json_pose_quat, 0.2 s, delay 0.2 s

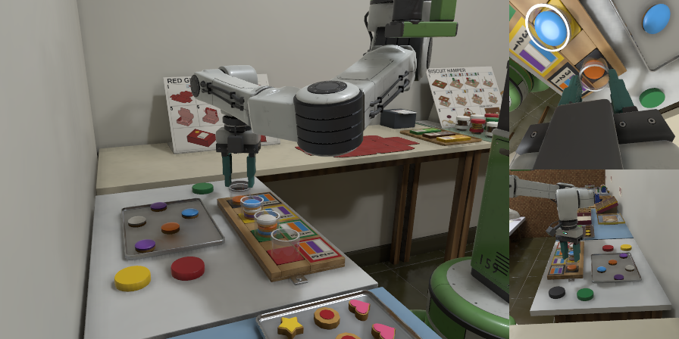R 673 -64 74, 0 0 -100, 94 -35 0, 43. Base. Camera 811 800 372, -19 -94 -30, -98 20 -1
{"arm": {"position": [0.673, -0.064, 0.074], "rotation": [0.000, -0.820, -0.572, 0.000], "gripper": 0.043}, "base": [0.000, 0.000, 0.000]}

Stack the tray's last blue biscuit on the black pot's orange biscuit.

{"arm": {"position": [0.698, -0.061, 0.090], "rotation": [0.000, -0.832, -0.555, 0.000]}}
